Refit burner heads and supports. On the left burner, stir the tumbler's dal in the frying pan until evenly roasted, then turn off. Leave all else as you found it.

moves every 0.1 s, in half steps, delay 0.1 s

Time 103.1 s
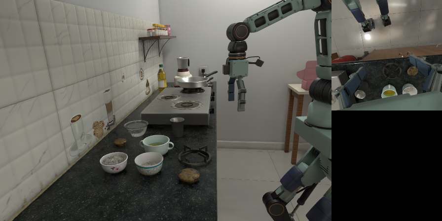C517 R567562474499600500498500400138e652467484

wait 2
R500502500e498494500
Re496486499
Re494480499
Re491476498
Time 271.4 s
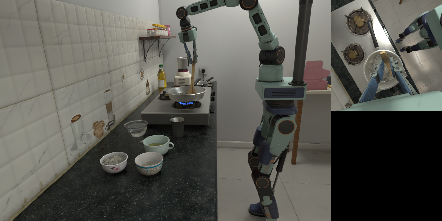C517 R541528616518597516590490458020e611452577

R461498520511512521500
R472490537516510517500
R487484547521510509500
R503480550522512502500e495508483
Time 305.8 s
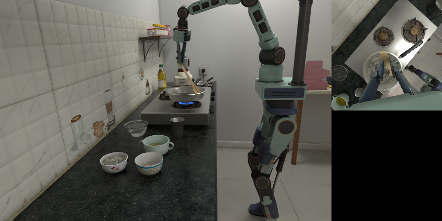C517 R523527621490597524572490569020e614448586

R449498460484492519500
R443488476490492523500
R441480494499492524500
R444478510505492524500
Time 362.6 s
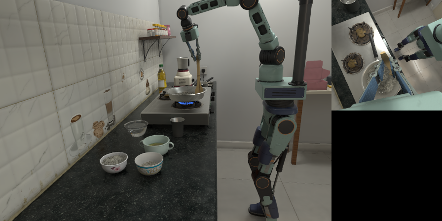C517 R548525622528593523590484459020e612451578

R467516466488512518500
R458512483495512519500
R453506502503510523500
R459500521508510520500
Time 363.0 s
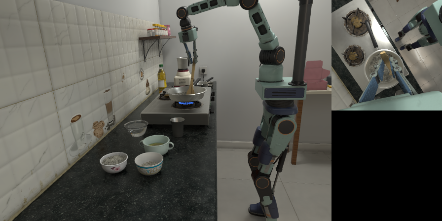C517 R541528616517597515587492452020e612451579

R469492534516510517500
R484486545522510511500
R498484548523510504500
R518482544520510496500e496506484
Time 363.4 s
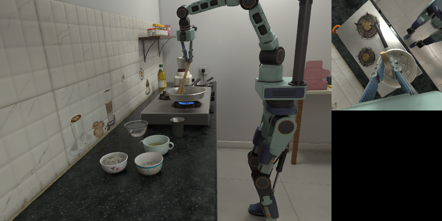C517 R535526624508596526584507446020e612451578

R534480536519510488500
R548482517512510482500
R551488498502510480500
R545496477493512483500
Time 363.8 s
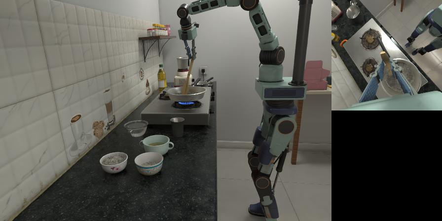C517 R543522630519592535580506440020e612452575

R529504464485512491500
R502508469487510501500
R480510482493508509500
R482508492497506510500
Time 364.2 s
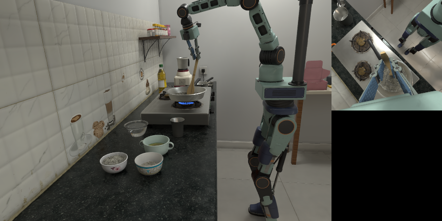C517 R547523624525593526575498434020e612452576

R493502499
hold
hold
hold
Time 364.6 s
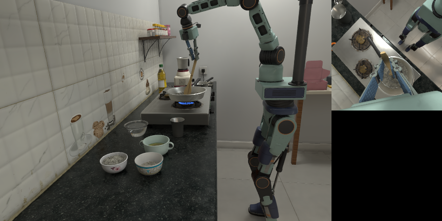C517 R545523624522594525574500433020e612452576

hold
hold
hold
hold
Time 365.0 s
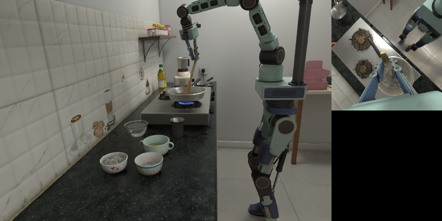C517 R545523623522594525574500433020e612452576

hold
hold
hold
hold
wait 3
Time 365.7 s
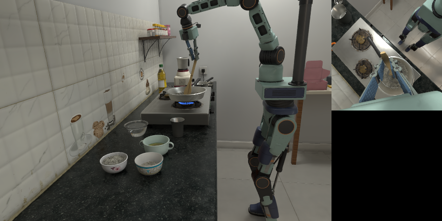C517 R545523623522594525574500433020e612452576

hold
hold
hold
hold
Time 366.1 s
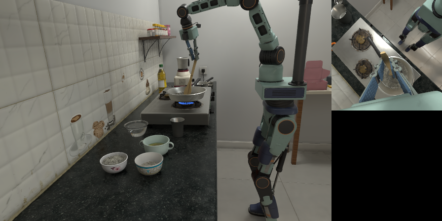C517 R545523623522594525574500433020e612452576

hold
hold
hold
hold
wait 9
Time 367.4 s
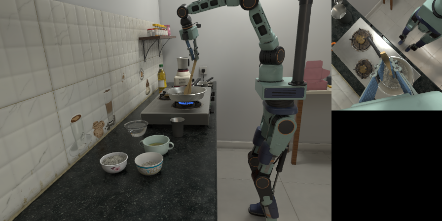C517 R545523623522594525574500433020e612452576

hold
hold
hold
hold
hold
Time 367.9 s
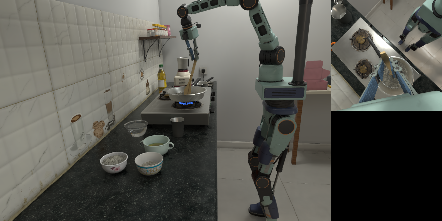C517 R545523623522594525574500433020e612452576

hold
hold
hold
hold
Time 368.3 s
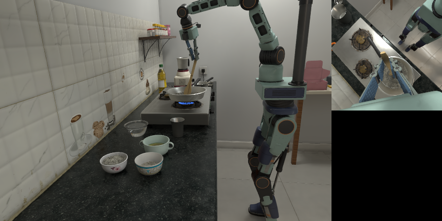C517 R545523623522594525574500433020e612452576

hold
hold
hold
hold
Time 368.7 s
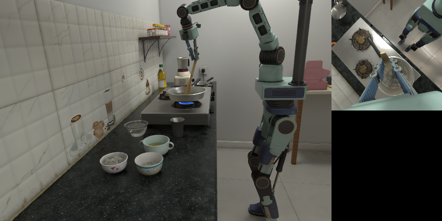C517 R545523623522594525574500433020e612452576

hold
hold
hold
hold
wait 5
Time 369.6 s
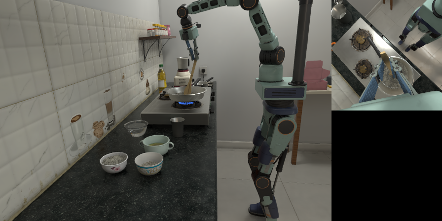C517 R545523623522594525574500433020e612452576

hold
hold
hold
hold
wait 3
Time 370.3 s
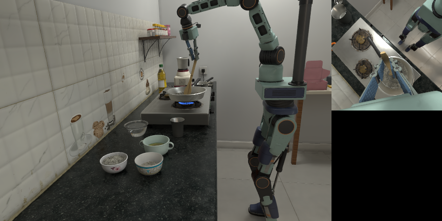C517 R545523623522594525574500433020e612452576

hold
hold
hold
hold
hold
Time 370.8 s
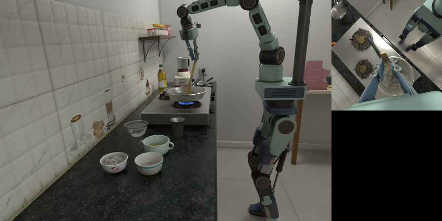C517 R545523623522594525574500433020e612452576

hold
hold
hold
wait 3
R503506481492496497500
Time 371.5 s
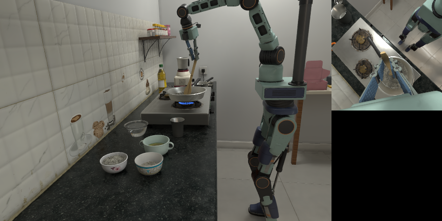C517 R545523623522594525574500433020e612452576

R509510468484492493500
R522502480488490487500
R534494503497490482500
R532488526507490484500e495504493
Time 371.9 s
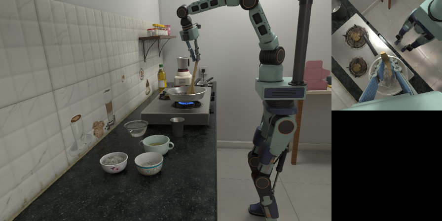C517 R548524619526595519577492437020e612452577

R521486541514490488500
R506486547519490492500
R493486551521488498500
R477490548520488507500
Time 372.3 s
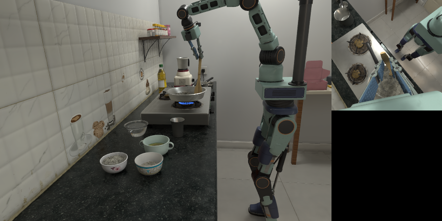C517 R552522627533590530581490442020e611452576

R464494543516488513500
R453500532511488517500
R446504520508488520500
R445508508503490523500
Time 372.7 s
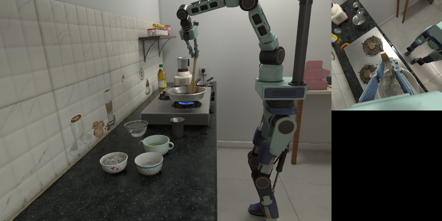C517 R545520636523588542586502449020e611453576

R446510496498490520500
R448514484492488518500e503498501
R451516475488488518500e505496502
R459518463483488516500e506494508
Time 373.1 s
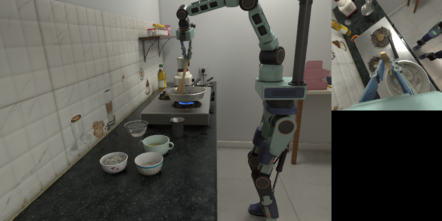C517 R533522636507590542588514455020e611452576

R469518456480488510500
R483518453478488505500
R495518450478488498500
R511516452478488494500
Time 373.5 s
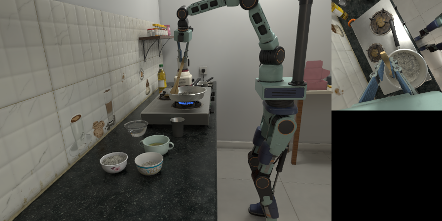C517 R526526627496595530591516461020e612451578

R523512456482488488500
R536508466484490483500
R543502478489490479500
R545498494495488478500
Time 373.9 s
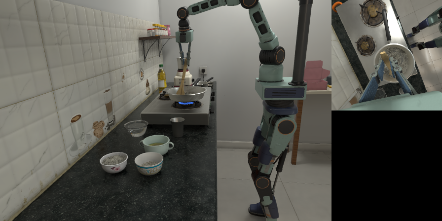C517 R531529618502599517595503468020e613450581

R549492508501488476500
R542488524508488477500
R533484538514488481500
R523480547518488486500e494506490
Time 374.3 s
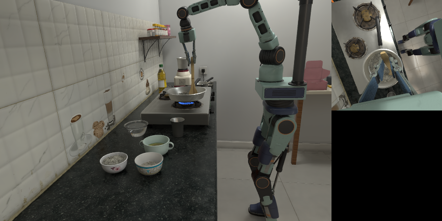C517 R541527619517597518596488476020e613450582

R512480551520490492500
R498482553523490497500
R484484552522488502500
R471484546520488507500
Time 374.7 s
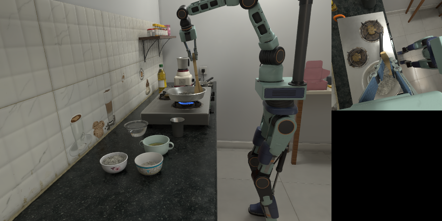C517 R544523630521592533597484482020e612451580

R461488537516488513500
R452492526511488517500
R447496513506490519500
R445502497498490522500
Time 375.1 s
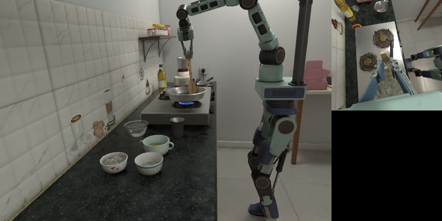C517 R536521638510589545599494489020e612451580

R445506482491488521500
R455510469487488516500
R464514461483488511500e503496503
R480518452479490506500
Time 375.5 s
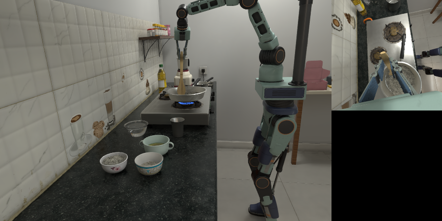C517 R525522635495591541600507497020e612451581

R497518450478490498500
R518514460483490490500
R531510476489490483500
R536500503501490480500
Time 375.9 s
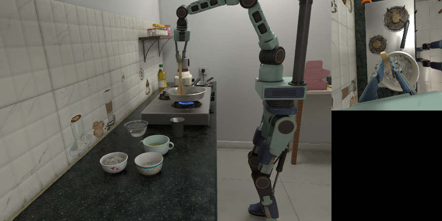C517 R524525625493596527600506504020e613450583

R527490524510490483500
R499488529512490497500
R473490524510490509500
R476494514506494508500
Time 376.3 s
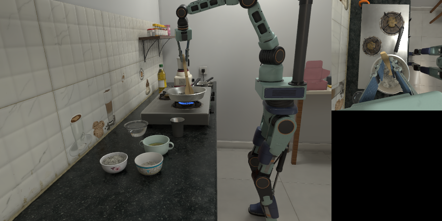C517 R528524628500595531599497511020e612450583

R490498502
R497500499501500502500
hold
hold
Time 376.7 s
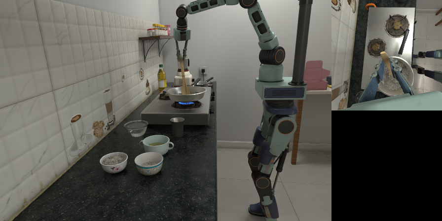C517 R525523630495594533599500514020e612450583

hold
hold
hold
hold
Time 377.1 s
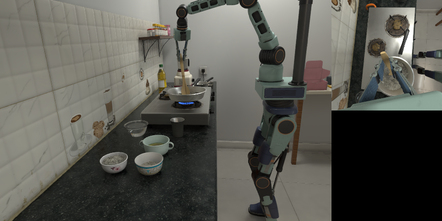C517 R525524630495594533599500514020e612450583

hold
hold
hold
R514506488495496493500
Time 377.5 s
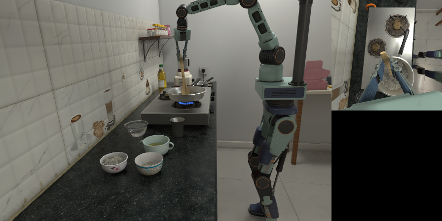C517 R525524630495594533599501514020e612450583

R525512472488492487500
R509518459484490493500
R485520452482492503500
R461514462484492513500
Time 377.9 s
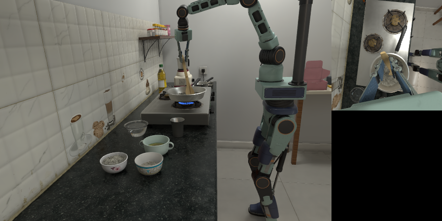C517 R527526624498596527598497519020e613449584

R443506478489492522500e500502500
R438496497499492524500
R443488513508492525500
R455482532515492520500
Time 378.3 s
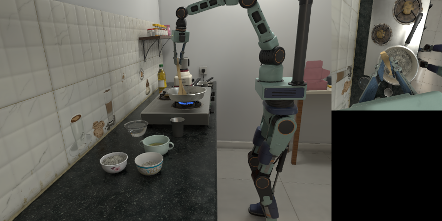C517 R517527619485597519596510524020e612450585

R469478545521492513500
R481478549525492507500
R493480546524492501500
R505484543524492495500
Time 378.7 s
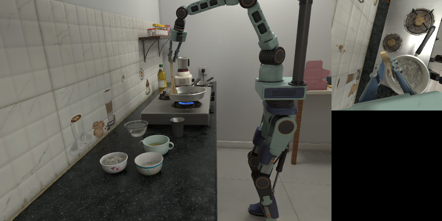C517 R509523628473591530593516532020e612450584

R515486541522492491500
R524492533517492484500
R534496525514492481500
R538502513508492477500
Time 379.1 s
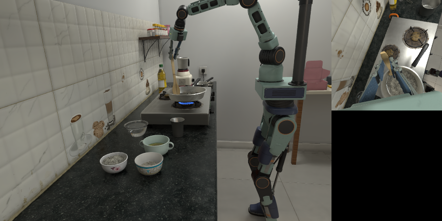C517 R512520636477588543592505540020e612450583

R540506499503494475500e496504495
R540512488496494476500e497502497
R538516478491492478500e499500503
R534518467484492481500e500498506
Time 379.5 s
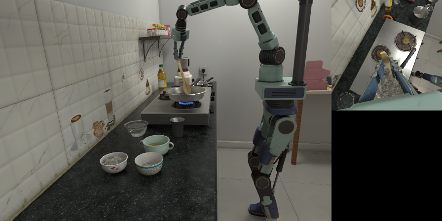C517 R521522637490589544589488545020e612450583

R526520457481492484500
R516522448478492489500
R505522444476494495500
R489518442473494502500
